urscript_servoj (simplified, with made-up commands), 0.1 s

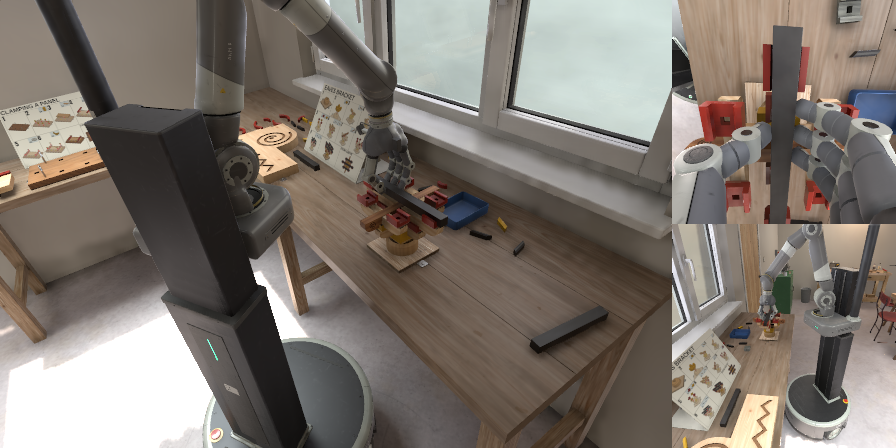R joints 25 10 -18 131 -5 41 -27, 358 -267 200, 5 -4 -100, 86 -51 6, 20, tips 0 -24 175, 30 19 178, 0 19 178, -30 19 178. Torso joints 794. Base. Camera -518 -621 754, 69 43 -58, 45 -89 -11
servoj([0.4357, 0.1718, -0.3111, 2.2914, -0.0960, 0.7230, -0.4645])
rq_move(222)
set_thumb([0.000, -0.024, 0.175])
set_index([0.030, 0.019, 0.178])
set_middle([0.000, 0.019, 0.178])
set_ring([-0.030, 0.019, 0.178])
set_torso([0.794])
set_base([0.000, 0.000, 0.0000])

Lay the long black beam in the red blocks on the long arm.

servoj([0.4333, 0.1689, -0.3122, 2.2903, -0.1019, 0.7273, -0.4608])
rq_move(216)
set_thumb([0.000, -0.027, 0.175])
set_index([0.030, 0.021, 0.178])
set_middle([0.000, 0.021, 0.178])
set_ring([-0.030, 0.021, 0.178])
